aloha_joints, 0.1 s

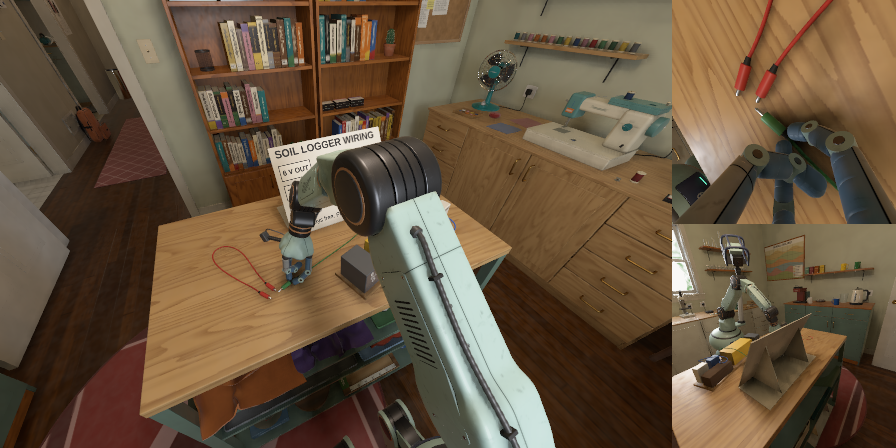R joints 3 32 87 23 62 51, 495 60 817, -15 35 -92, 36 -85 -38, 20, tips 0 28 103, 11 7 146, -12 7 146. Torso joints 155. Base. Camera 54 167 1413, 65 -38 -66, -51 -86 0
[0.049, 0.563, 1.522, 0.409, 1.080, 0.885, 0.14, 0.000, 0.028, 0.103, 0.011, 0.007, 0.146, -0.012, 0.007, 0.146, 0.155, 0.000, 0.000, 0.000]

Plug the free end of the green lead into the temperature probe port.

[0.049, 0.560, 1.534, 0.417, 1.065, 0.899, 0.17, 0.000, 0.028, 0.102, 0.015, 0.010, 0.148, -0.012, 0.007, 0.147, 0.155, 0.000, 0.000, 0.000]
